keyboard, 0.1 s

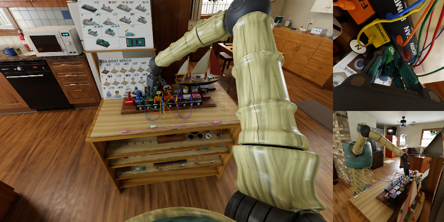R -105 513 808, -21 97 15, -61 -1 -79, 19. Base. Head -29 39. Camera 620, 0 64 77, 100 0 0

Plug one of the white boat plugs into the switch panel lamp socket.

> d6 r19 s3
